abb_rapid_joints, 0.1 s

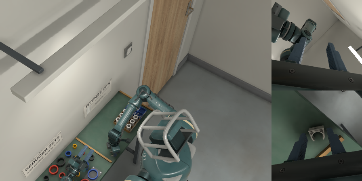R joints 89 18 -114 107 -98 67 39, 368 -33 34, 0 0 -100, -78 62 0, 43. L joints 15 11 2 87 -60 89 -139, 445 110 200, -1 -94 34, 47 29 83, 45. Torso joints 478. Base. Camera -111 683 1764, 29 -55 -78, -83 -55 8
T_ROB_R: MoveAbsJ [89.4,18.1,-114.1,107.0,-98.2,67.0,39.0], vmax, fine, tool0;
T_ROB_R: g_MoveTo 43.3;
T_ROB_L: MoveAbsJ [15.3,10.5,2.5,86.7,-60.4,89.1,-139.0], vmax, fine, tool0;
T_ROB_L: g_MoveTo 44.9;
Set_torso [477.6];
Set_base [0.0,0.0,0.0];

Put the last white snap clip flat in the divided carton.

T_ROB_R: MoveAbsJ [88.3,17.8,-114.8,106.2,-99.5,66.2,39.1], vmax, fine, tool0;
Set_base [-0.2,-0.1,0.0];
